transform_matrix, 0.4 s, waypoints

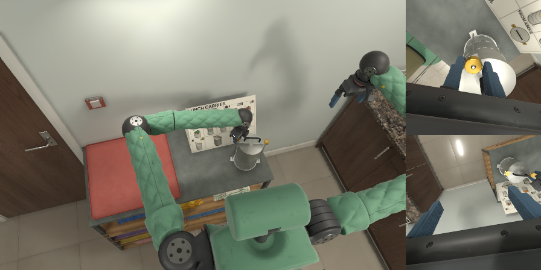R 474 -510 695, 0 0 -100, 0 100 0, 110. L 633 -171 252, 0 0 -100, 60 -80 0, 32. Base. Camera -71 227 1611, 49 -14 -86, -23 -97 3
right matrix: -1.000 0.000 0.002 0.474 0.000 1.000 0.001 -0.510 -0.002 0.001 -1.000 0.695; gripper: 0.110
left matrix: 0.800 0.600 0.002 0.633 0.600 -0.800 -0.001 -0.171 0.001 0.002 -1.000 0.252; gripper: 0.032
base: 0.000 0.000 0.000

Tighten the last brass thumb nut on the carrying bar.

right matrix: -1.000 0.000 0.001 0.474 0.000 1.000 0.002 -0.510 -0.001 0.002 -1.000 0.694
left matrix: 0.024 1.000 0.000 0.633 1.000 -0.024 0.003 -0.171 0.003 0.000 -1.000 0.251
